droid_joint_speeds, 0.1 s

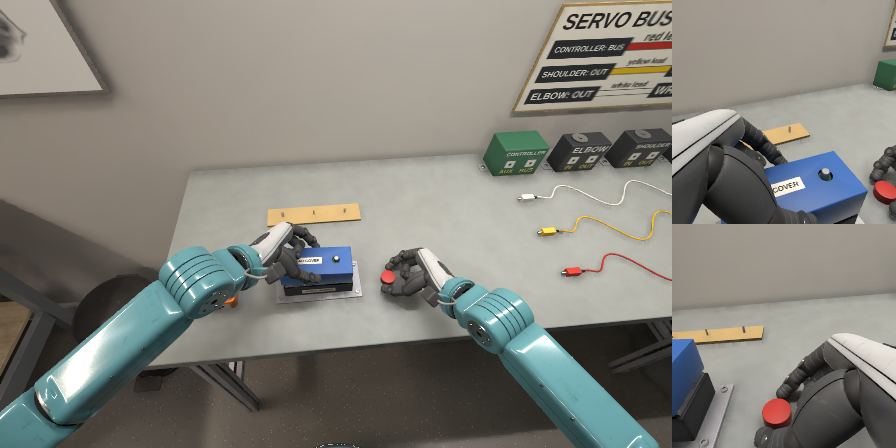R joints -1 27 -21 113 15 -38 67, 453 -137 774, 23 67 -71, 94 -33 0, 20, tips 15 22 124, 16 70 125, 6 43 73. L joints 27 26 -46 113 22 -52 66, 461 5 838, 0 -65 -76, -100 4 -3, 33, tips 15 -13 124, 15 -77 125, 6 -44 63. Torso joints 286. Base. Camera 151 -6 1335, 62 -5 -79, -9 -100 0

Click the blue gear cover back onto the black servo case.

[0.00, 0.00, 0.00, 0.00, 0.00, 0.00, 0.00, 0.73, 0.000, 0.000, 0.000, -0.006, 0.010, -0.001, 0.000, 0.000, 0.000, -0.07, -0.05, 0.06, 0.00, -0.06, -0.04, 0.13, 0.82, 0.000, 0.000, 0.000, 0.000, 0.000, 0.000, 0.000, 0.000, 0.000, 0.000, 0.000, 0.000, 0.00]
